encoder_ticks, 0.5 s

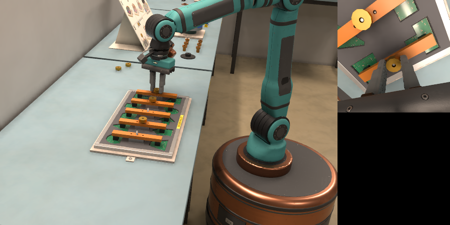R joints -32 0 105 0 75 145, 564 309 59, 0 0 -100, 92 -40 0, 24. Camera 462 1683 647, 4 -90 -44, -100 -7 6
1689,2049,3244,2048,2896,3701,24

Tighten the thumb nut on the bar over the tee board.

1689,2049,3244,2047,2897,3962,36
